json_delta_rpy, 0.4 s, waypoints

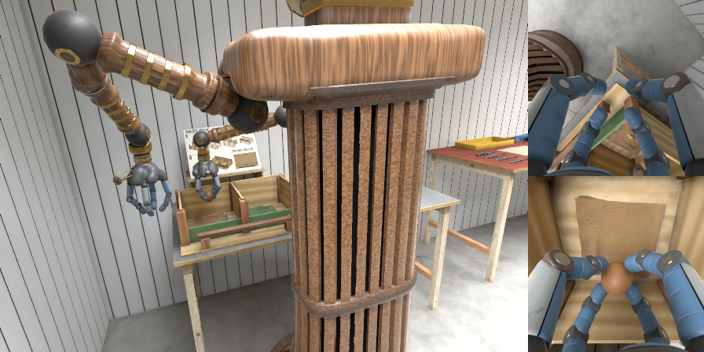R 623 340 176, 0 0 -100, 72 69 0, 40, tips 0 -29 178, 30 0 179, 0 30 179, -29 0 179. L 323 583 269, 0 0 -100, 11 99 0, 44, tips 0 32 179, 31 0 179, 0 -32 179, -31 0 179. Base. Camera -782 474 683, 91 -28 -30, -31 -95 -7

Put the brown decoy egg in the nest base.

{"right": {"position": {"x": 0.4, "y": 2.7, "z": -24.0}, "rotation": {"roll": 0.1, "pitch": -0.2, "yaw": 0.0}, "grip": 0.13, "thumb": {"thumb_x": 0.0, "thumb_y": 4.6, "thumb_z": -1.8}, "index": {"index_x": -6.8, "index_y": 0.7, "index_z": -2.7}, "middle": {"middle_x": -0.1, "middle_y": -8.0, "middle_z": -3.0}, "ring": {"ring_x": 8.0, "ring_y": 0.6, "ring_z": -3.2}}, "left": {"position": {"x": 0.0, "y": 0.0, "z": -0.3}, "thumb": {"thumb_x": 0.0, "thumb_y": -0.1, "thumb_z": 0.0}, "index": {"index_x": -0.1, "index_y": 0.0, "index_z": 0.0}, "middle": {"middle_x": 0.0, "middle_y": 0.1, "middle_z": 0.0}, "ring": {"ring_x": 0.1, "ring_y": 0.0, "ring_z": 0.0}}}
